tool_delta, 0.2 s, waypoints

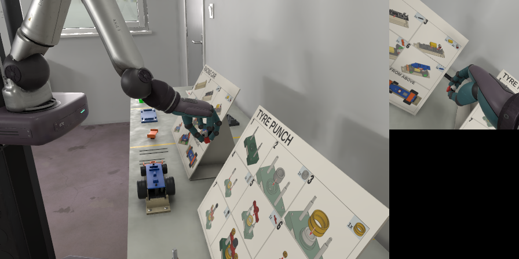R 19 328 815, 26 96 13, 93 -28 23, 9, tips 15 35 124, 24 59 125, 6 60 124, -10 43 56, -22 42 51. Base. Camera 482, -1 35 93, 100 3 0

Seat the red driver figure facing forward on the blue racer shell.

R520439500495491528491t501513496i499493498m500494497r500499500l500500500 B500500500
